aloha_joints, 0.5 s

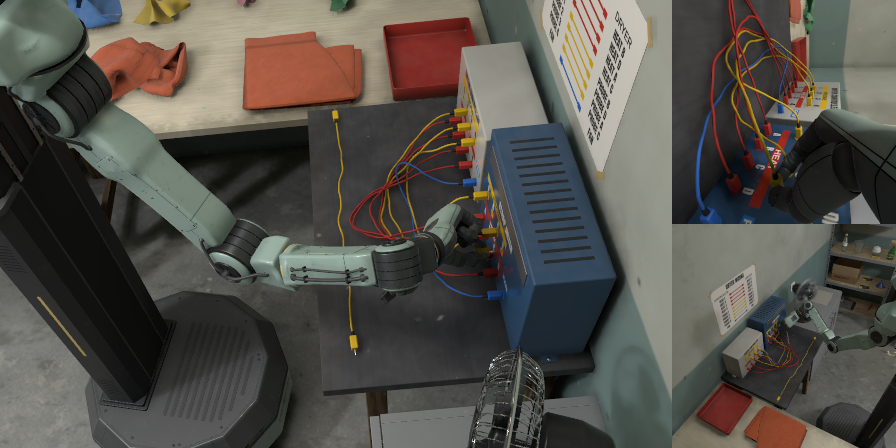R joints 15 35 85 55 -92 -119, 771 1 122, 75 17 -64, -23 97 0, 1, tips 20 42 148, 21 71 150, 8 55 75, -13 52 67. Torso joints 592. Base. Camera 713 -761 1222, -16 58 -80, 98 17 -7
[0.270, 0.617, 1.478, 0.962, -1.611, -2.083, 0.01, 0.020, 0.042, 0.148, 0.021, 0.071, 0.150, 0.008, 0.055, 0.075, -0.013, 0.052, 0.067, 0.592, 0.000, 0.000, 0.000]

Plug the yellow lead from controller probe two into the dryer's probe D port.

[0.260, 0.633, 1.447, 0.949, -1.593, -2.076, 0.00, 0.022, 0.055, 0.144, 0.023, 0.057, 0.146, 0.008, 0.054, 0.076, -0.013, 0.052, 0.068, 0.592, 0.000, 0.000, 0.000]
